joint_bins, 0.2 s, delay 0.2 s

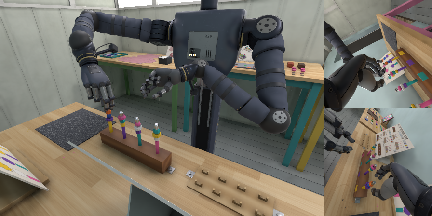R joints 115 62 -122 109 -65 41 151, 507 -210 156, 4 3 -100, 47 88 5, 34, tips 15 22 124, 24 71 126, 6 71 125, -9 40 66, -21 39 60. L joints 38 17 -77 136 -13 -68 -29, 400 -99 169, 96 -12 -26, 13 99 1, 29, tips 15 -25 124, 24 -69 125, 6 -69 126, -10 -40 66, -21 -39 59. Torso joints 710. Base. Camera 885 204 407, -79 -41 -46, -45 89 -3

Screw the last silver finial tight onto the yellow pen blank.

125 134 134 112 142 149 102 90 128 128 128 128 128 128 128 128 128 128 128 128 128 128 128 128 128 128 128 128 128 128 76 128 128 128 128 128 128 128 128 128 128 128 128 128 128 128 128 128 128 128
